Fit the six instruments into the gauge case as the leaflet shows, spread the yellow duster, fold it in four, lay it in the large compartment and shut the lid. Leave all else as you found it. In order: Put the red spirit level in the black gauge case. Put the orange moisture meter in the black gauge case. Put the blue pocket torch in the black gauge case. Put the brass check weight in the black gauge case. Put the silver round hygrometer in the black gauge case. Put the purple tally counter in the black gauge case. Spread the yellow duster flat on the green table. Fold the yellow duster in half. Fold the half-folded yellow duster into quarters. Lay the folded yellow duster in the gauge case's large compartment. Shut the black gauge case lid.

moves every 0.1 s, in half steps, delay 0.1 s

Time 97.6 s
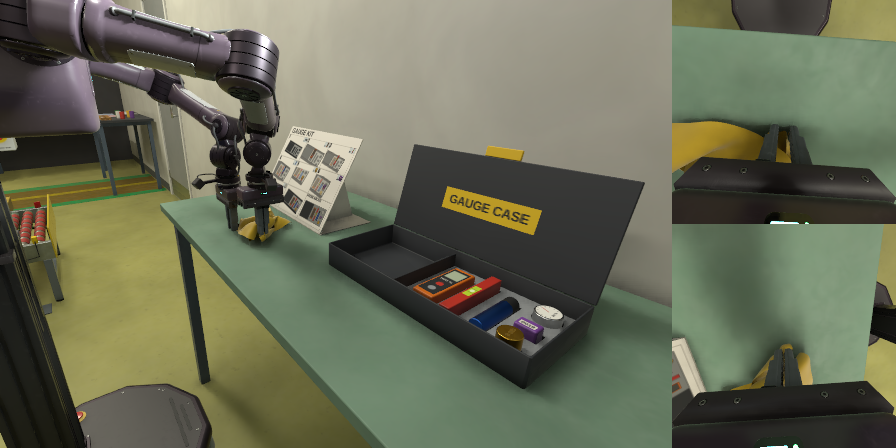C521 R451599480500600500418500443002e463498415 L423607507501600500442501582003e369506547

hold
hold
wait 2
R491478491498504500500 L486482499498510502500
R481454483494508502500 L474454498494524502500
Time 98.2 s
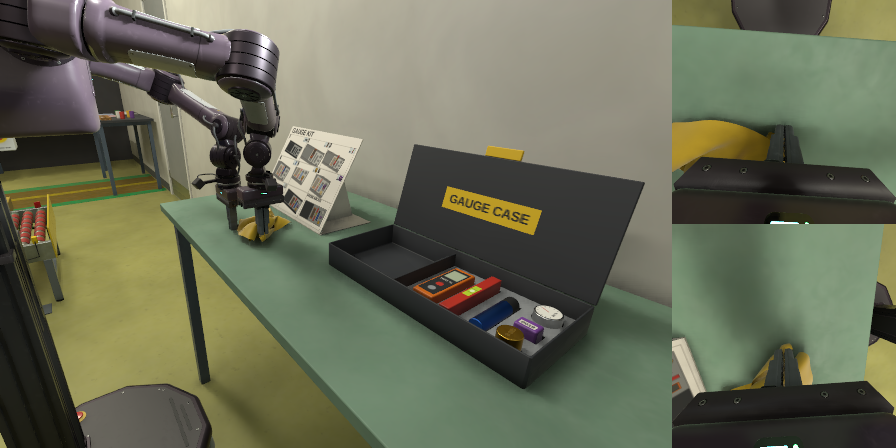C521 R451599480500600500418499443002e463497414 L423607507501600500443501582002e368506548

R470430476492514506500e508458494 L466422498490536503500e478452531
R462414470491516509500e510430497 L458404499488542505500e472442534
R460406466489518509500e506412500 L454396497488546505500e472430532
R458408463489518511500e502408498 L452396495488550503500e480408527
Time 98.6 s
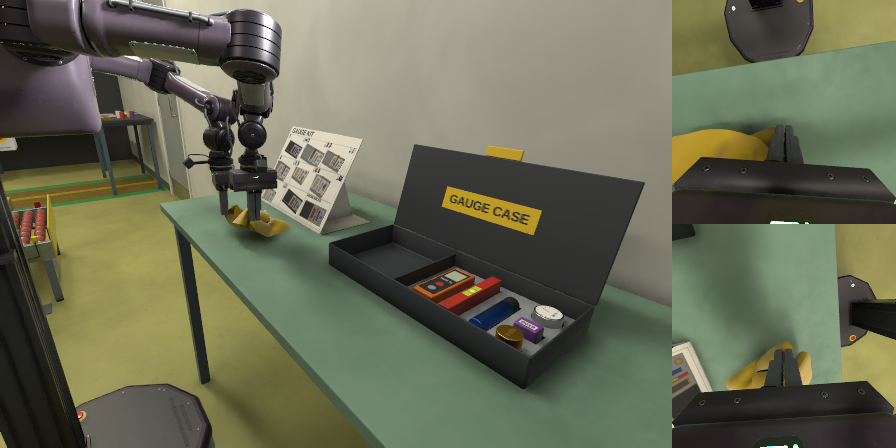C521 R445583475495600495412493452002e465484412 L415590507497600493468506594002e362493556

R455408461489518511500e495408492 L450396495486552505500e479392517
R453408461489518511500e489406491 L447398491486552505500e473396510
R451410459489520511500e483408487 L445398487486552505500e470404502
R449410459489520511500e481418479 L441398486486554505500e466416500
